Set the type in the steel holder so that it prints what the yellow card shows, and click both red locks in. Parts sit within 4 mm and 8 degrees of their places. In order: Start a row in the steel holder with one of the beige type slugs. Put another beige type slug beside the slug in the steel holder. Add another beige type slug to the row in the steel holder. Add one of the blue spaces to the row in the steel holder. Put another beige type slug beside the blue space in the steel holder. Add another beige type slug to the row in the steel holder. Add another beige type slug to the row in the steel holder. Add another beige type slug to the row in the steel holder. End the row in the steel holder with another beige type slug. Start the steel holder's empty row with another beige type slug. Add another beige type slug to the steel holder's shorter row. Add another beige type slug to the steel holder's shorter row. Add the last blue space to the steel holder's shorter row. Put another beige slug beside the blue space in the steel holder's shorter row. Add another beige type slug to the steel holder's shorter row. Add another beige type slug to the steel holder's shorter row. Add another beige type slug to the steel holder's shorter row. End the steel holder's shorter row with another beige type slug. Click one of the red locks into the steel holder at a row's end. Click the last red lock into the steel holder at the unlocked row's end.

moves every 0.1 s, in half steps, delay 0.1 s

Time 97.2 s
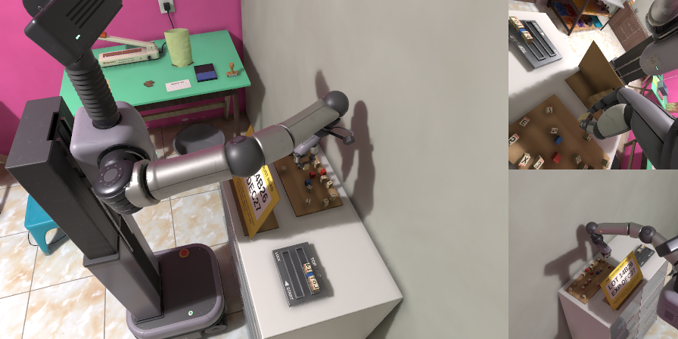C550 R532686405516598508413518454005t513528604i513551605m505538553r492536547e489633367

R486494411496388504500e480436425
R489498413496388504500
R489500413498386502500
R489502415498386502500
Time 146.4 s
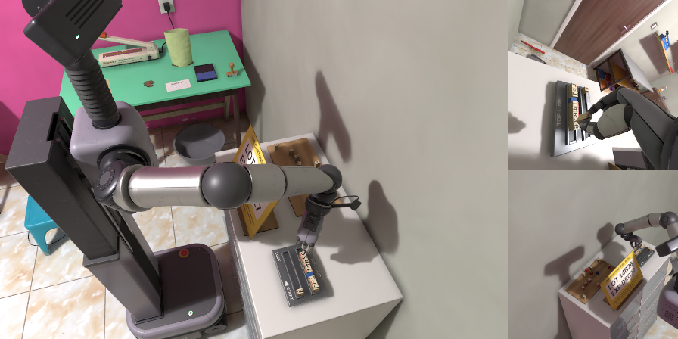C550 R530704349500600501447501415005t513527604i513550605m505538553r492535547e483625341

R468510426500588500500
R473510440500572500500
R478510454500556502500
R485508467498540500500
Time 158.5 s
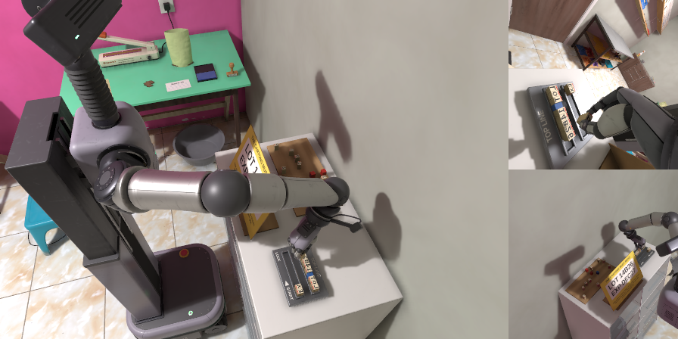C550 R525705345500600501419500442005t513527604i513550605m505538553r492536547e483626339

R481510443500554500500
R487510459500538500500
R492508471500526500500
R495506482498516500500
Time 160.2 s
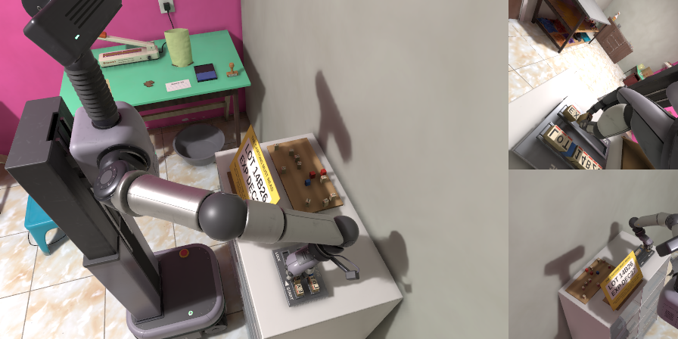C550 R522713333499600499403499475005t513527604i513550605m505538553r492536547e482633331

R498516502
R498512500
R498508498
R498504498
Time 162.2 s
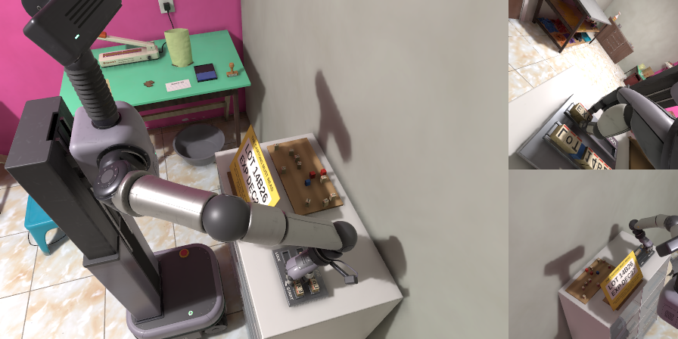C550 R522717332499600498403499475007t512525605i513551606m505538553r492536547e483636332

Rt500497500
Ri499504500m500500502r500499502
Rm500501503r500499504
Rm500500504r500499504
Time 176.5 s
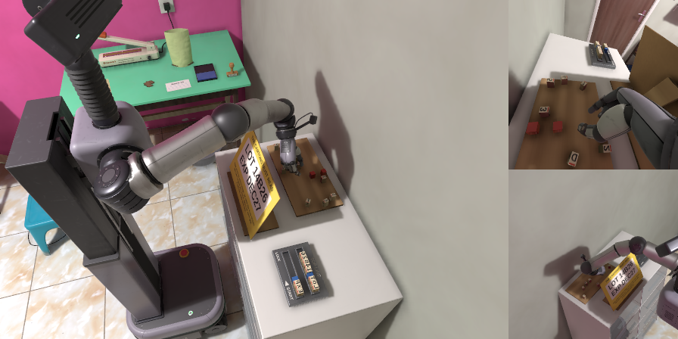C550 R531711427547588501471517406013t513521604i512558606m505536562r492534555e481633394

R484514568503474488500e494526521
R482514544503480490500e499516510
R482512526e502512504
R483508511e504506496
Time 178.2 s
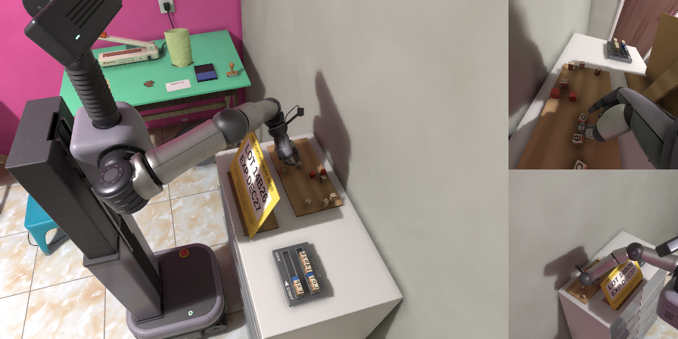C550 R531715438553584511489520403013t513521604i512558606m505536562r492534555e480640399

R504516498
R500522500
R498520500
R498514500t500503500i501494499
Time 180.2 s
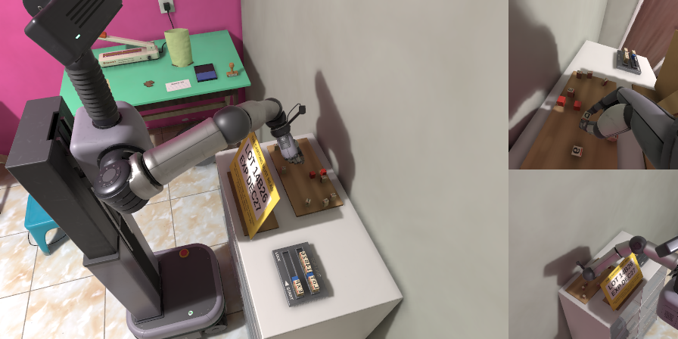C550 R535709432549584523515518403004t513526605i513550606m505537555r492534550e483630388

R524480402496388498500
R519484398496384500500
R515488394496382498500
R513490391496382498500t500510497m500500499r500501499
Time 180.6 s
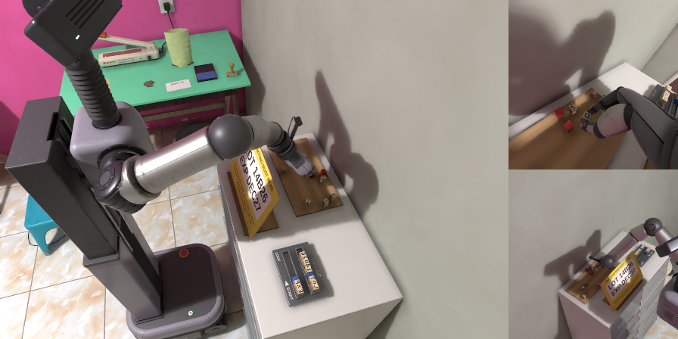C550 R539706418531584544564516425005t513527605i513550606m505538553r492535548e484620369

R508492383496384496500
R504492377498386496500
R499494368499392494500
R494492356501400494500
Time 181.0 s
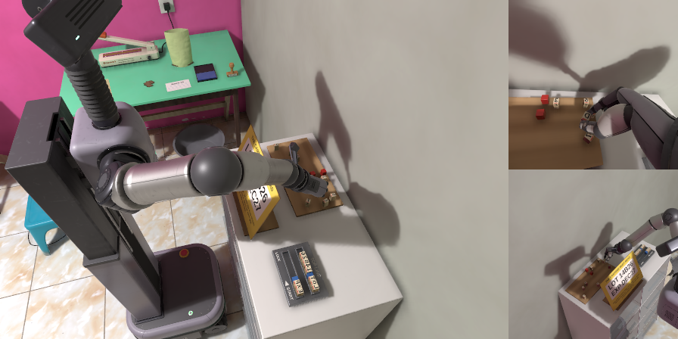C550 R540705399500585552597514478005t512526605i513550606m505538553r492536547e479616343

R481494341502420496500
R468496330500442498500
R453500325
R444504330500484502500
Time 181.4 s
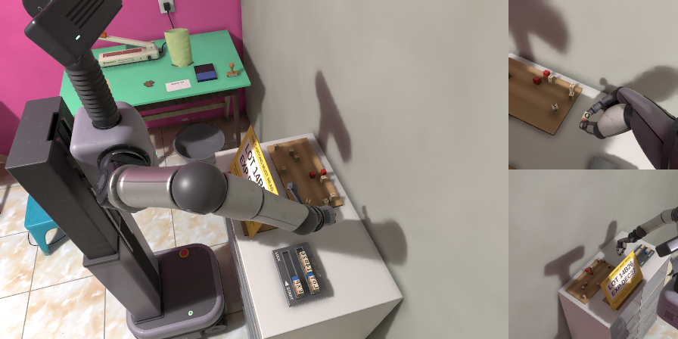C550 R536705370480585548597510523005t512526605i513550606m505538553r492536547e471614329

R437508349500494502500
R439512371
R445512400
R454512426
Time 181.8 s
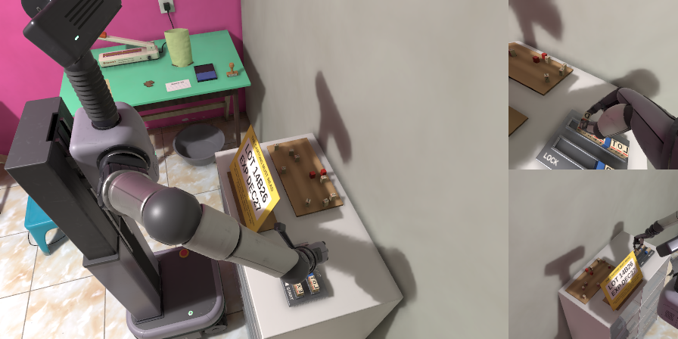C550 R527706349478585548596511525005t512527605i513550606m505538553r492536547e464615320

R466512449
R473512466
R482510479
R489508487
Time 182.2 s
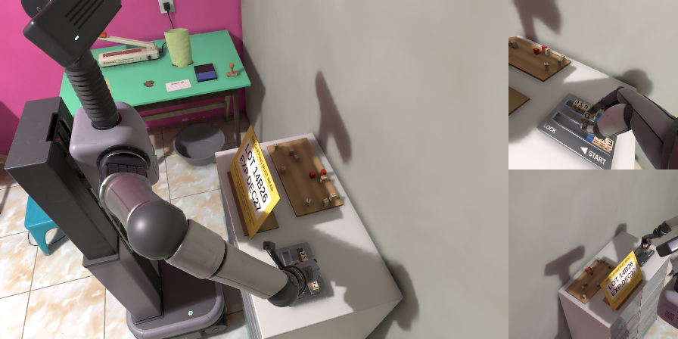C550 R521709339478585548596511525005t512527605i513550606m505538553r492536547e458616314

hold
R498502496
hold
hold
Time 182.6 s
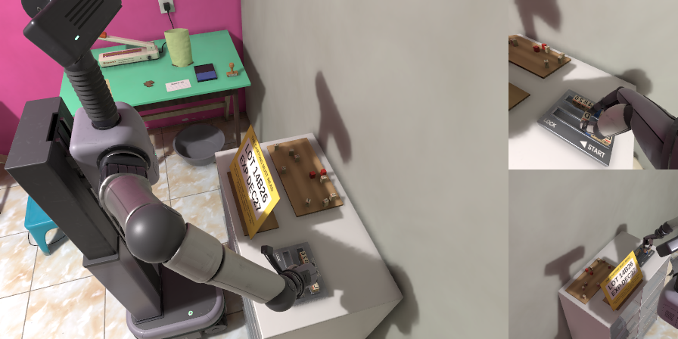C550 R521709338478585548596511525005t512527605i513550606m505538553r492536547e458616313

R498500502
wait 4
R500498502
hold
hold
R502504502
R504512502502502498500
R502520502
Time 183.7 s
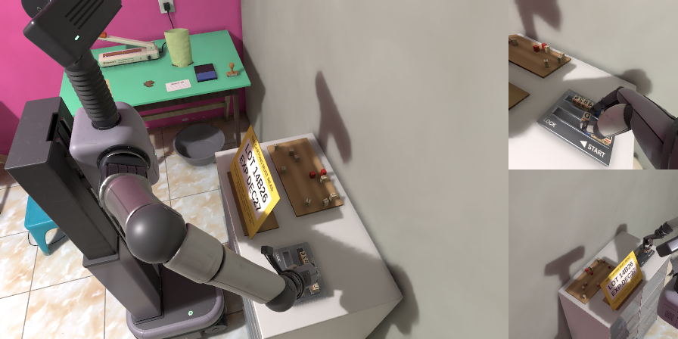C550 R521710338478585547596511525005t512527605i513550606m505538553r492536547e458617313

R500526502
R498526502
R498524502t502510497
R500520502
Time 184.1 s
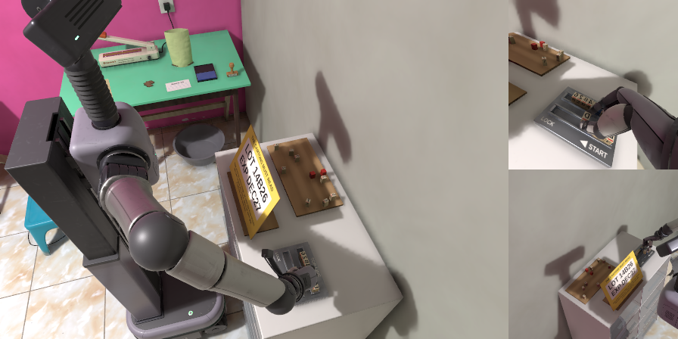C550 R521713338479585548596510524005t512527605i513550606m505538553r492536547e459620311

R500516502
R500512500
R500510498
R500506498
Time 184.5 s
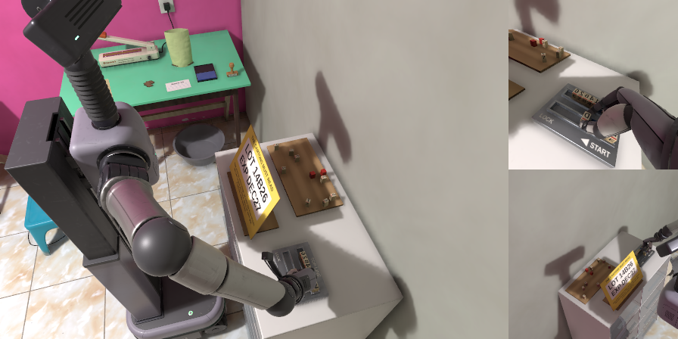C550 R521716338479585548596510524005t513526605i513550606m505538553r492536547e460623311

R500502498
R500500498
R500500500
R500502500
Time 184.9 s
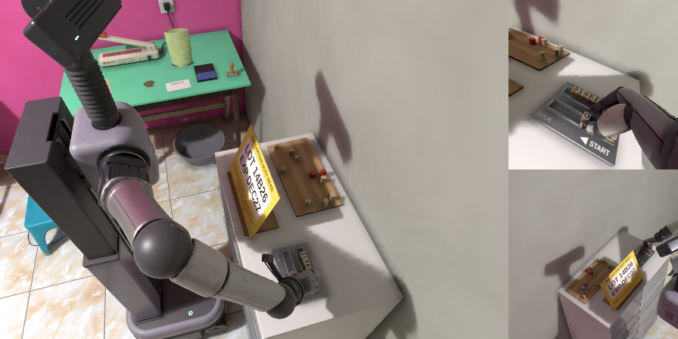C550 R522717338479585548596510524005t513526605i513550606m505538553r492536547e460623310

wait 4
Rt500508498i501491497
Rt500503499i500497499
Rt500499500i500501500
Rt500498500i500502500
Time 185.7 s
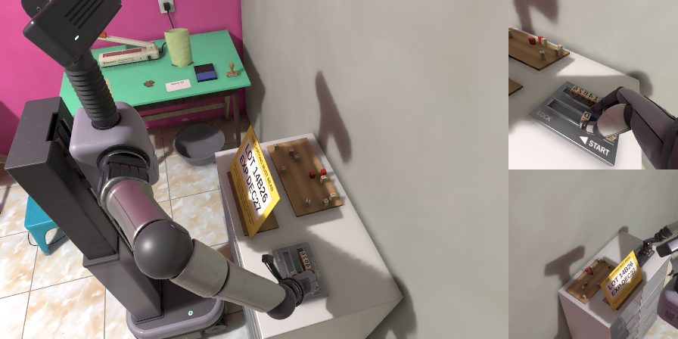C550 R522718337479585548596510524006t513525605i513550606m505538553r492536547e460624310

Rt500497500i500503500
R498500502t500496500i499504500
Rt500495500i499507500m500499504r500499504
Rt500498500i500505500r500498505
Rt500501500i500503499m500499507r500498506
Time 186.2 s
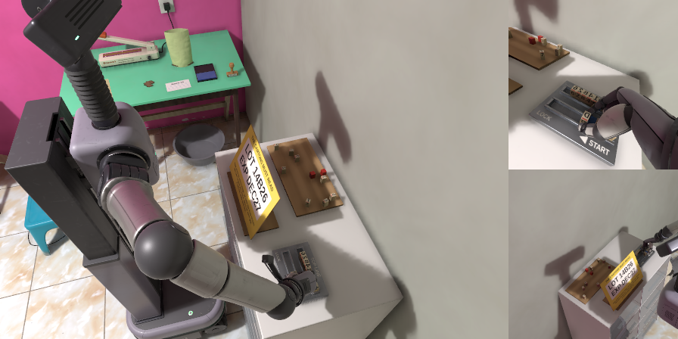C550 R522718337479585548596510524012t513521605i512555606m505537553r492535548e460624310

Ri500500499r500499505
R500496502t500501500m500501503
R500490502m500500502
R500478502m500500502
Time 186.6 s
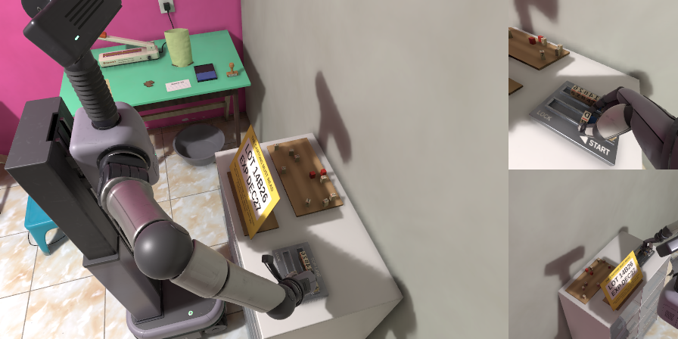C550 R522718337479585548596510524013t513522605i513557605m505536560r492533555e460624310

R503458508m500500502
R507442517500498498500
R520432543498494498500
R534428571496490494500m500500501
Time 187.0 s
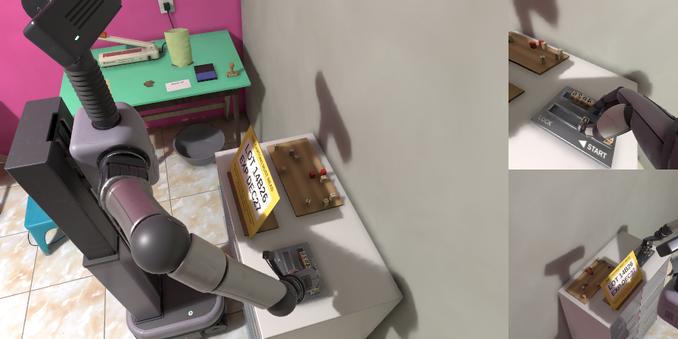C550 R522713338479585548596510524013t513521605i513557605m506536561r492534555e459620312

R551438604493486493500e536458565
R563452627491484491500
R572468642491482491500
R575484648491480489500
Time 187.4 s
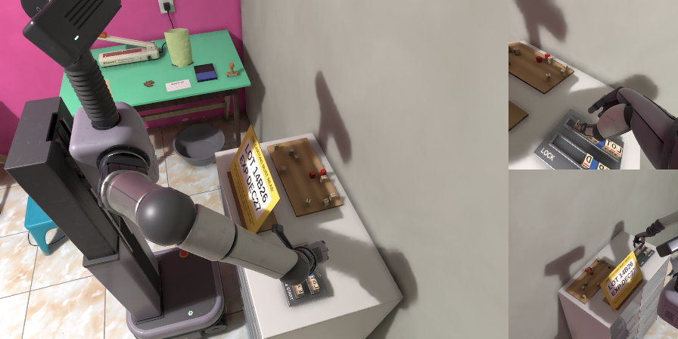C550 R529703352479587544595508531013t513521605i513557605m506536562r492534555e463613321

R575500650491480487500
R573514646493480487500
R565528633493482489500
R556538614495486490500
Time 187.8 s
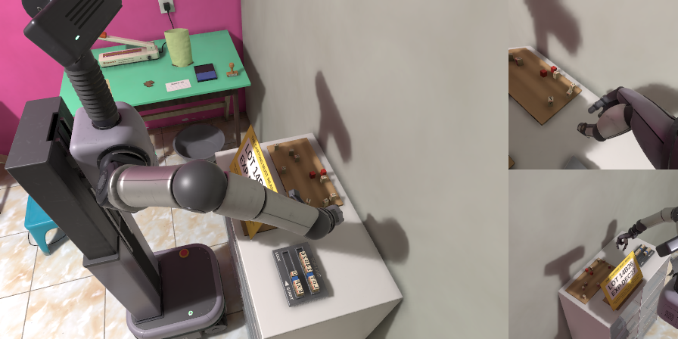C550 R542702375480591537591504541013t513521605i513557605m506536562r492534555e475614335

R541544587497490492500
R529546560499494492500
R517540537499496494500
R508532521
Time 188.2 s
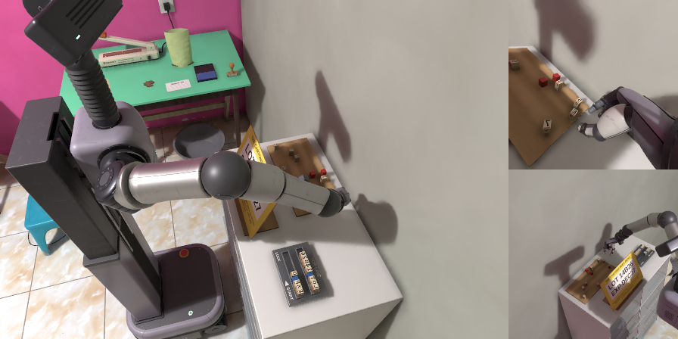C550 R550709392481592533588501548013t513521605i513557605m506536562r492534555e484624347

R503522512
R501516506
R500508502
R498506500
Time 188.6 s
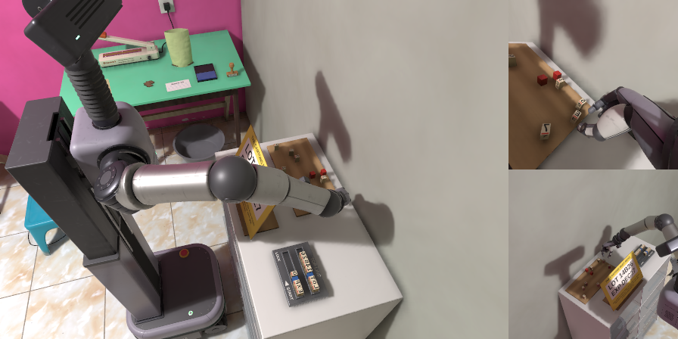C550 R551713393482593533588500548013t513521605i513557605m506536562r492534555e485627347

R498502500
hold
hold
R497500510
R496504518
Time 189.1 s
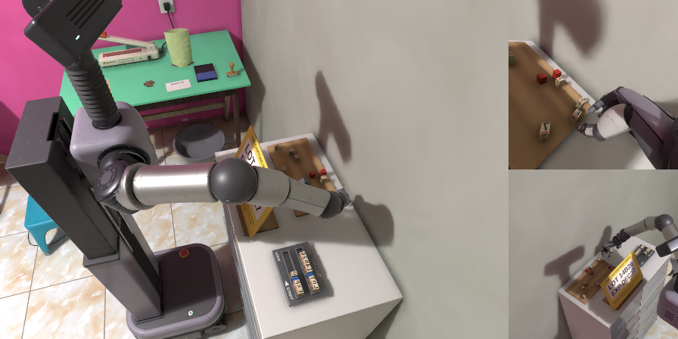C550 R552714393482593533588500548013t513521605i513557605m506536562r492534555e486627347

R494508525500498500500
R494510525
R496512518
R497514512
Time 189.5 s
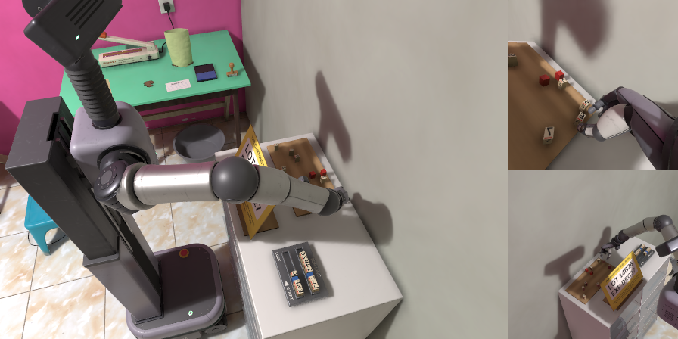C550 R551715396482593533587500549013t513521605i513557605m506536562r492534555e486628348

R497516508
R498518504
R498514502
R498512500t499505500i500497500
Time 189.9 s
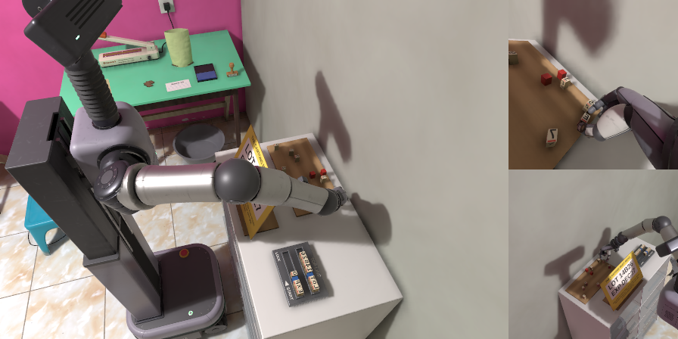C550 R551719398482593533587500549013t513521605i513557605m506536562r492534555e487631349

Ri500496500
Rt499505500i500496500
Rt500505500i500496500
R498498502t500505500i500496500
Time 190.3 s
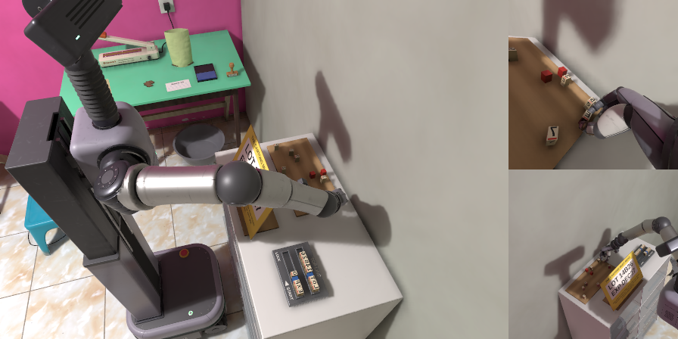C550 R551720398482593533587500549007t512526605i513554605m506536562r492534555e488632349

Rt500502500i500499500
Rt501505498i501496498m500500499
Rt501509497i501491497m500500497r500500498
R498496502t501510496i502490497
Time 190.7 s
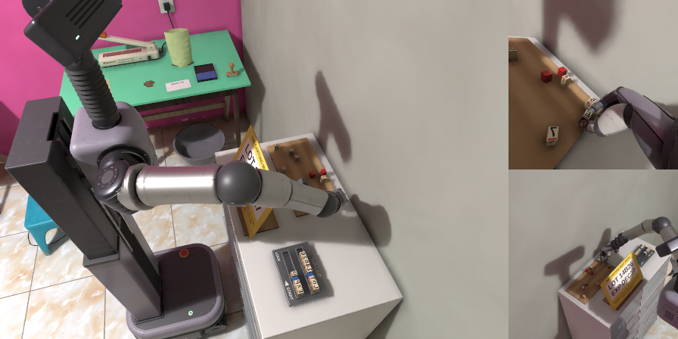C550 R551720398482593533587500549004t512528605i513553605m506536562r492534555e488632349

R498488502m500500497r500500497
R498476500m500500497
R498456500r500500498
R496438496m500500497r500500498
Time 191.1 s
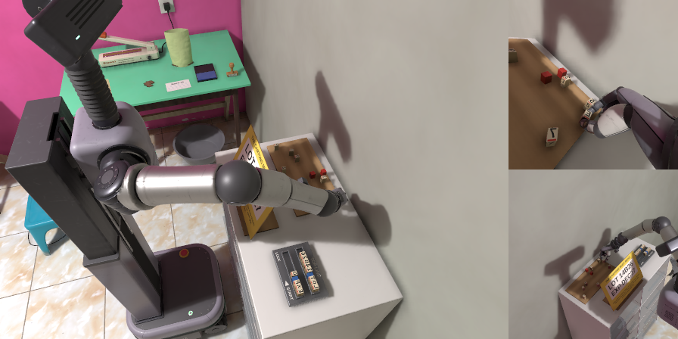C550 R551719398482593533587500549003t513529604i514552605m506537559r492534552e487631349

R484418479498502500500
R470404454498506500500m500500497r500500498e454412478
R451406416500512500500e435408445
R434420381500516500500m500500498r500500498
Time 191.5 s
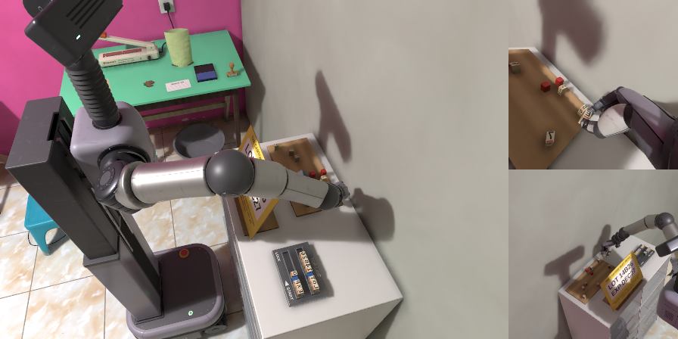C550 R550707395482593533588500548003t513529604i514552605m506537556r492534550e483621347

R420444358500518500500
R411466347500520502500
R409490345500520502500m500501499r500501499
R409508349500520502500
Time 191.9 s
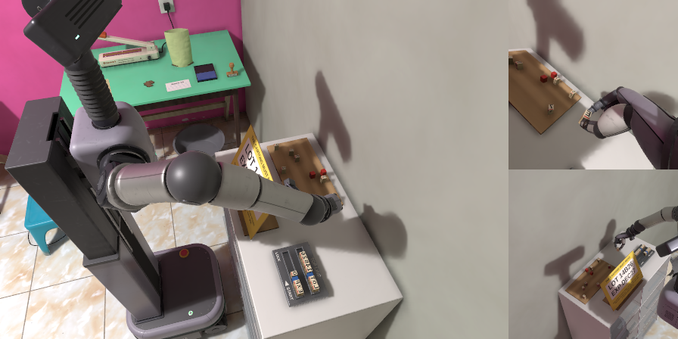C550 R539696374486593534592499539003t513529604i514552605m506537554r492534548e469609333

R416526365500516502500
R428538384500514502500
R444546412500510502500r500501499
R461550437498508502500
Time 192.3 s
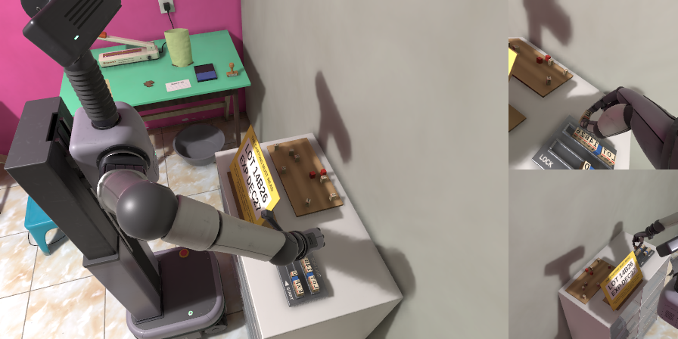C550 R525699351490593536596499529003t513529604i514552605m506538553r492535548e455609317

R477544462
R486536477
R493526489
R496520494
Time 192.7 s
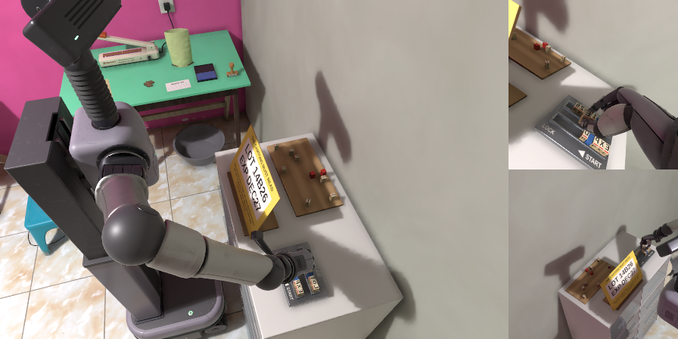C550 R520707342490593536597500526003t512529604i514552605m506538553r492536547e451614310

hold
R498506500
hold
Rt502508498r500501500
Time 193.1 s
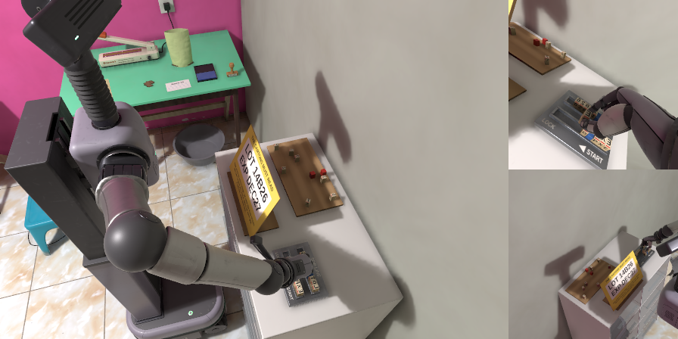C550 R520709341490593536597500526003t512529604i514552605m506538553r492536547e452616309

hold
hold
R498506500502506496500
R496514500501508494500
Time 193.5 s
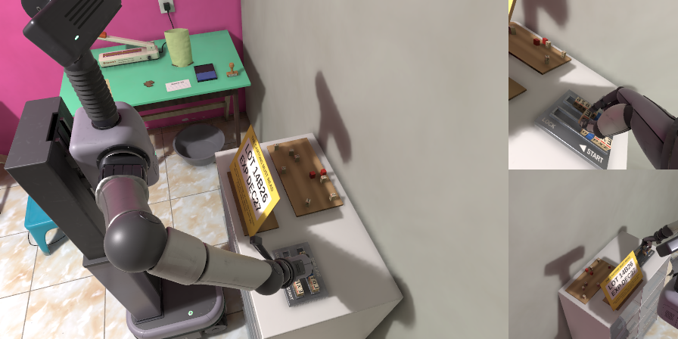C550 R520709341490593536597501526004t513528604i514552605m506538553r492536547e452616309

R496522500
R496526500500504496500
R498526502
R498524502
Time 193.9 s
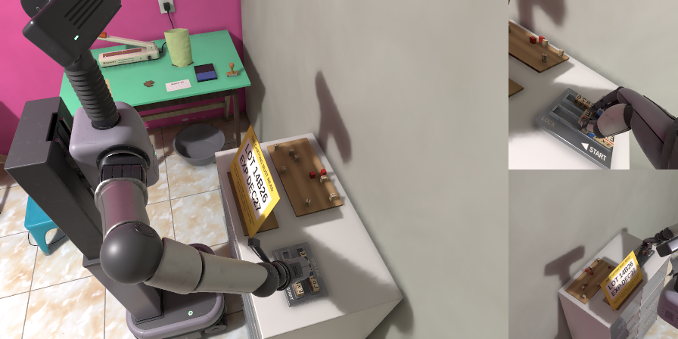C550 R520712341494593537597498522004t513528604i514552605m506538553r492536547e450620306

R500520502
R500518502
R500514500
R500510498
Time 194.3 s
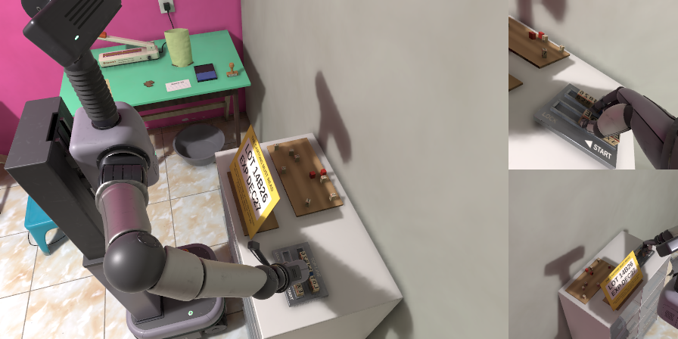C550 R520716341494593537598497522004t513528604i514552605m506538553r492536547e450623304

hold
R500502498
R500500498
R500502498
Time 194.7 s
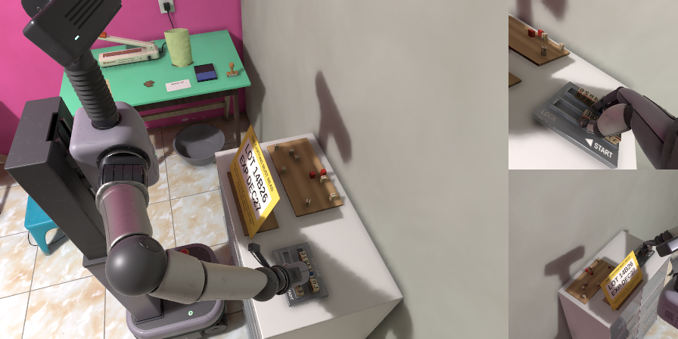C550 R520717340494593537598497522004t513528604i514552605m506538553r492536547e451625304

hold
hold
hold
R498500502
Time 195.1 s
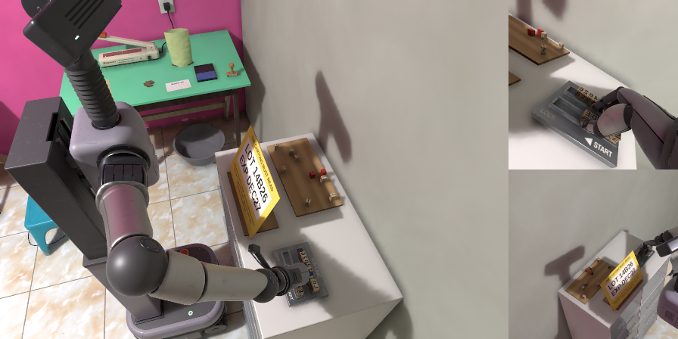C550 R520718340494593537598497522004t513529604i514552605m506538553r492536547e451625304

hold
hold
Rt500504499i500495499
Rt500499500i500499500
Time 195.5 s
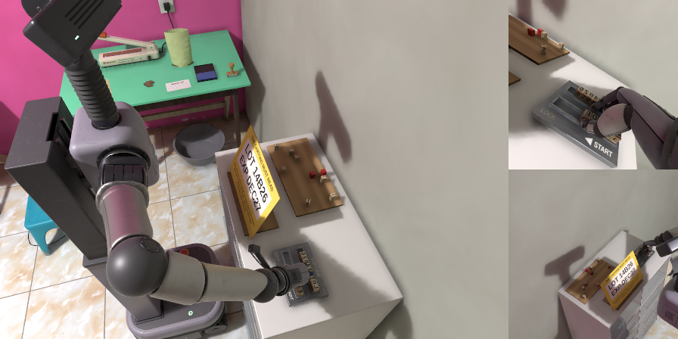C550 R520718340494593537598497522004t513529604i514552605m506538553r492536547e451625304

Rt500498500i500501500
Rt500497500i500502500
Rt500497500i500503500
hold
hold
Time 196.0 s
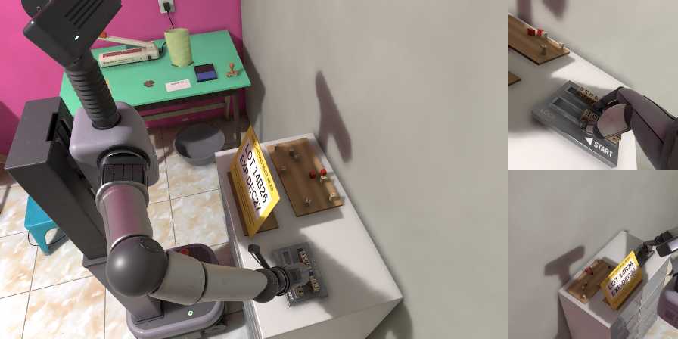C550 R520718340494593537598497522008t513526604i513555605m506538553r492536547e451625304

Rt500497500m500499504r500499503
Rm500500505r500499504
Rm500500506r500499504
R500494502m500500505r500499505
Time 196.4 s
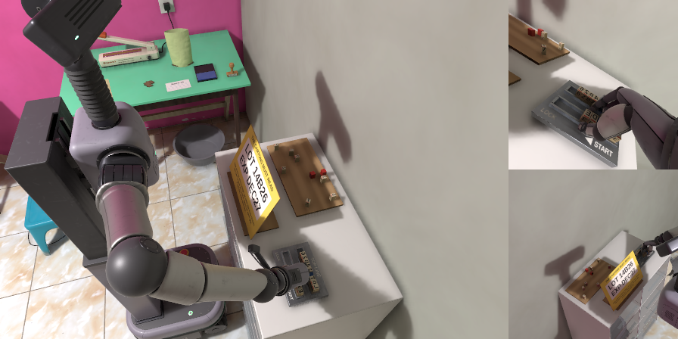C550 R520718340494593537598497522012t513523604i513557605m506537557r492535550e451625304

R500488500m499500504
R500478502m499499503r500499504
R498468502m500500502
R498466502i499500500m500500501
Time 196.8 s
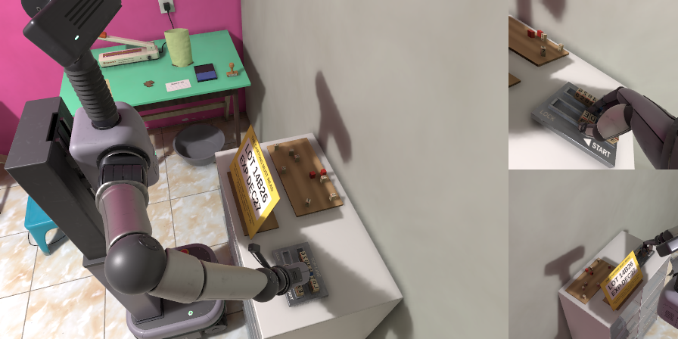C550 R520716340494593537598497522012t513522604i513557606m505536561r492534555e450624304

R498472502
R498482502
hold
hold
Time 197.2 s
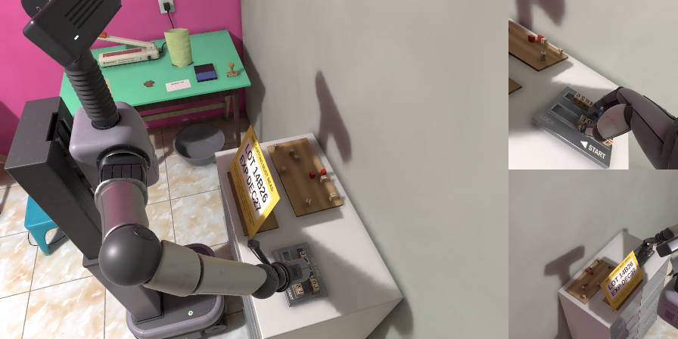C550 R520712340494593537598497522012t513522604i513557606m505537562r492534555e449620306

hold
R500498502
hold
Re504494506
Re511490511
Re516484519
